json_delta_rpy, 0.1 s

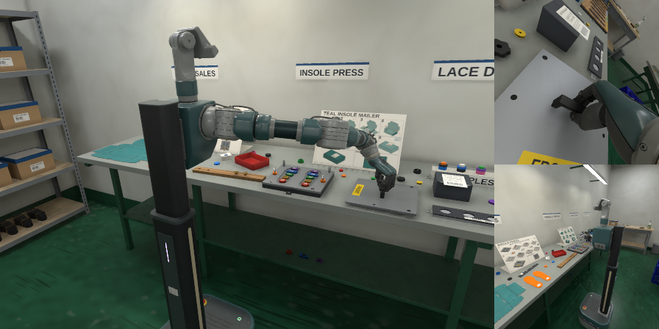R 466 -642 37, -4 5 -100, -11 -99 -5, 0, tips 15 41 123, 23 55 125, 6 50 124, -10 40 60, -21 40 54. Base. Camera -795 -733 603, 81 47 -35, 49 -87 -4

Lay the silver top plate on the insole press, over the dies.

{"arm": {"position": {"x": -0.2, "y": 0.3, "z": 8.2}, "little": {"little_x": 0.0, "little_y": 0.2, "little_z": -1.0}}}
